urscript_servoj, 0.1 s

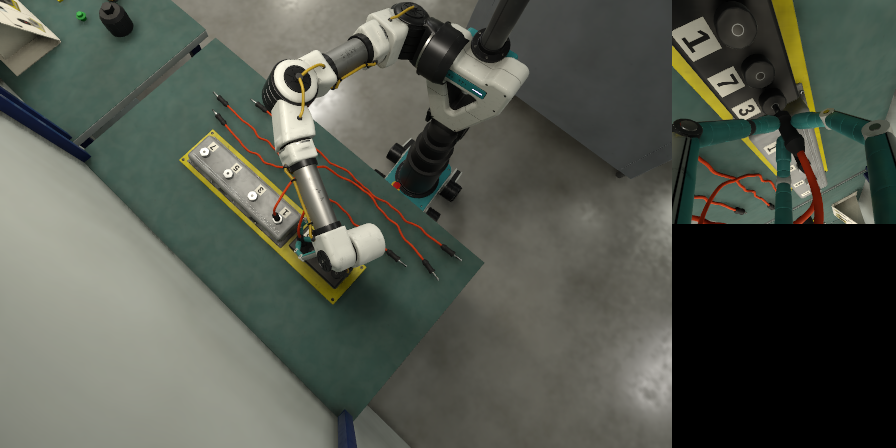R joints 114 14 -113 79 -92 101 -64, 601 -119 113, 14 -55 -82, 51 -67 54, 13, tips 0 -11 197, 13 7 198, -11 6 197. Torso joints 304. Camera 716 91 1141, -19 -15 -97, -61 79 0
servoj([1.9896, 0.2455, -1.9730, 1.3864, -1.6058, 1.7712, -1.1175])
rq_move(236)
set_thumb([0.000, -0.011, 0.197])
set_index([0.013, 0.007, 0.198])
set_middle([-0.011, 0.006, 0.197])
set_torso([0.304])

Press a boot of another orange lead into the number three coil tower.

servoj([1.9649, 0.2435, -1.9833, 1.3848, -1.6196, 1.7505, -1.1079])
rq_move(241)
set_thumb([0.001, -0.001, 0.193])
set_index([-0.016, -0.006, 0.184])
set_middle([0.016, 0.000, 0.187])
